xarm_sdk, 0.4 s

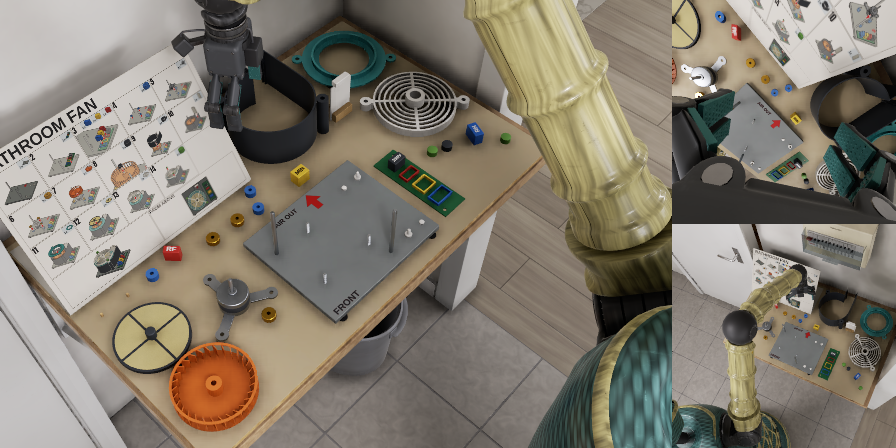R 700 -535 1121, 0 0 -100, 0 -100 0, 112. Base. Camera 360 328 2008, 12 -59 -80, -98 -20 0
arm.set_servo_cartesian([700.2, -534.8, 1120.7, -179.8, 0.0, 0.0])
arm.set_gripper_position(850)
base.move(0.0, 0.0, 0.0)

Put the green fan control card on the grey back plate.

arm.set_servo_cartesian([700.6, -533.5, 1121.0, -180.0, 0.0, 0.0])
base.move(0.0, 0.0, -11.1)
